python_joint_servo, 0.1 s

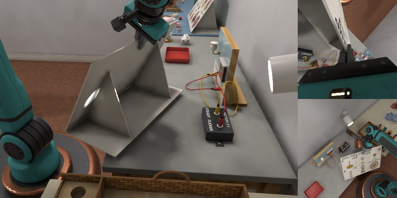R joints 13 -11 111 30 102 -68, 479 16 266, -22 55 -80, -76 41 50, 3. Camera 551 -657 515, -6 84 -54, 100 7 0
arm.servo_j([0.225, -0.194, 1.930, 0.523, 1.775, -1.185])
arm.gripper.move(0.003)

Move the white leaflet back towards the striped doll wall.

arm.servo_j([0.055, -0.103, 1.846, 0.507, 1.804, -1.246])
arm.gripper.move(0.000)
